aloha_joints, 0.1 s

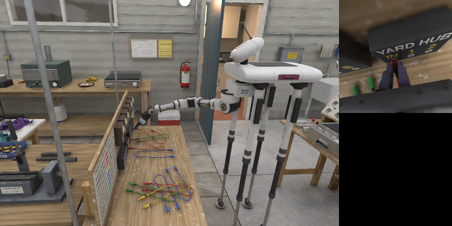R joints 60 80 -97 63 -102 39 11, 947 -302 68, 65 -2 -76, -5 -100 -2, 12. Torso joints 675. Base. Camera 806 1383 889, -9 -92 -37, -100 9 1
[1.049, 1.395, -1.692, 1.104, -1.787, 0.677, 0.192, 0.11, 0.675, 0.000, 0.000, 0.000]

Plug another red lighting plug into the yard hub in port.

[1.047, 1.391, -1.688, 1.099, -1.783, 0.672, 0.187, 0.29, 0.675, 0.000, 0.000, 0.000]
